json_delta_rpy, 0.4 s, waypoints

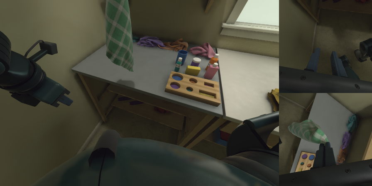R 498 -77 1295, 49 9 -87, 87 -1 49, 2. L 366 164 959, 33 -1 -94, -61 -76 -21, 28. Base. Head -14 48. Camera 106 -19 1225, 64 -16 -75, -24 -97 0

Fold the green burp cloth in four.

{"right": {"position": {"x": -0.5, "y": -0.2, "z": 0.2}, "rotation": {"roll": 0.0, "pitch": 0.0, "yaw": -0.1}}, "left": {"position": {"x": -0.2, "y": 0.0, "z": 0.2}, "rotation": {"roll": 0.0, "pitch": -0.1, "yaw": 0.0}}, "base": {"forward": -104.8, "left": -17.0, "turn_left": -10.0}}
